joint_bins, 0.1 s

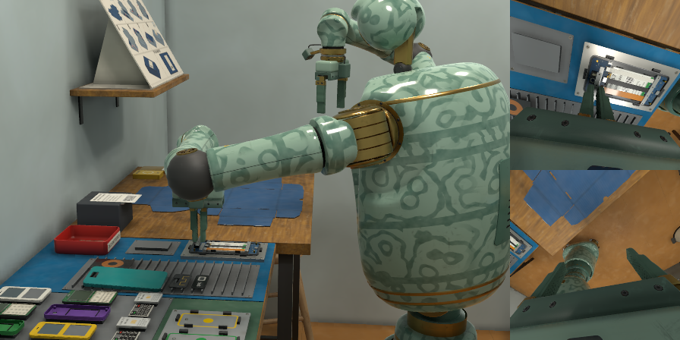R joints 132 61 -88 120 -113 135 -167, 394 -267 293, 0 0 -100, 0 -100 0, 110. L joints 86 43 -82 106 114 -110 35, 497 192 42, 0 0 -100, -88 -47 0, 7. Torso joints 242. Base. Camera -394 1418 548, 51 -83 -23, -85 -52 1

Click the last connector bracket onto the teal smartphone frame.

128 128 128 128 128 128 128 255 127 125 127 128 127 128 130 0 128 128 128 128
